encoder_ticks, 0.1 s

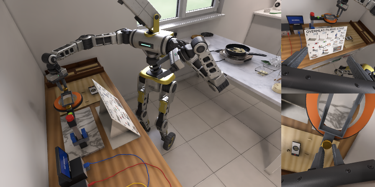R joints 93 34 -90 47 -90 93 -83, 588 -331 266, -1 -1 -100, 99 11 -1, 22. L joints 23 61 25 131 -67 92 -2, 326 236 447, 40 -70 -59, -84 -54 7, 110. Torso joints 475. Base. Camera 905 578 849, -60 -49 -64, -60 80 -5
3104,2439,1019,2588,1028,3106,1100,22,2308,2747,2338,3538,1290,3093,2022,110,475,0,0,2048

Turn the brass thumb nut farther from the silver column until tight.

3097,2425,1020,2577,1034,3097,1430,0,2308,2746,2335,3532,1289,3094,2016,110,475,0,0,2048
